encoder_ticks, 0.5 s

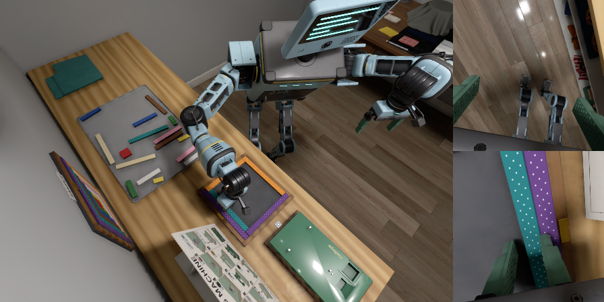R joints 115 44 -78 76 76 -94 -7, 628 -351 40, 7 -9 -99, 60 -79 11, 28. L joints 156 37 -92 95 -61 105 -118, 479 182 295, 0 0 -100, 0 -100 0, 110. Torso joints 322. Base. Camera 936 -418 948, -53 8 -85, 10 99 3
3355,2552,1157,2911,2918,979,1972,28,3825,2468,998,3131,1352,3241,701,110,322,0,0,2048

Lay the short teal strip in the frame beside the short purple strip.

3354,2681,1186,3000,3022,943,2091,28,3826,2467,999,3131,1353,3242,702,110,321,0,0,2048
